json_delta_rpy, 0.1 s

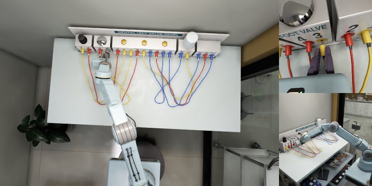R 810 243 60, 77 2 -64, 2 -100 -1, 13. Base. Camera 494 35 1264, 9 1 -100, 5 -100 0

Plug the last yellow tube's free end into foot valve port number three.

{"arm": {"position": {"x": 3.6, "y": -0.3, "z": 0.7}, "grip": 0.00}}
